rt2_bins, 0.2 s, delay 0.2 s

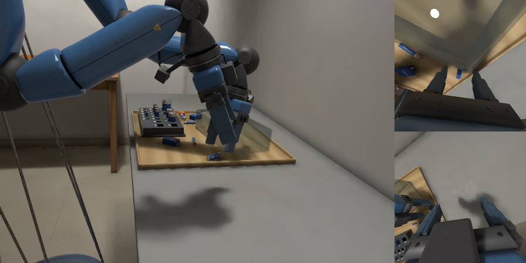R 472 -221 938, 42 -1 -91, -29 -95 -12, 94. L 522 -40 827, -24 -14 -96, 49 -87 0, 58. Base. Camera 272 -781 1121, 23 92 -32, 97 -22 7

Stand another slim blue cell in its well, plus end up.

0 128 128 128 128 128 128 0 128 128 121 128 128 128 195 128 128 128
